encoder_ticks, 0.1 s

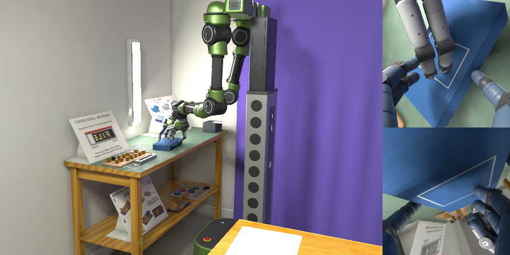R joints -9 4 76 24 -44 -151, 525 -28 48, -6 66 -75, -94 22 27, 77, tips 0 -46 145, 12 48 147, -12 48 147. L joints -30 -5 94 23 -78 43, 458 -20 66, 59 -17 -79, -76 -45 -47, 77, tips 0 47 146, 12 -48 147, -12 -48 147. Torso joints 718. Base. Camera -692 2249 618, 40 -90 -19, -91 -41 1
1949,2096,2916,2318,1548,334,77,0,-46,145,12,48,147,-12,48,147,1708,1986,3115,2308,1160,2532,77,0,47,146,12,-48,147,-12,-48,147,718,0,0,2048

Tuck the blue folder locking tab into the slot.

1949,2094,2919,2317,1548,336,79,0,-49,145,12,47,147,-12,48,147,1710,1986,3116,2309,1160,2531,80,0,50,146,12,-48,147,-12,-48,147,718,0,0,2048
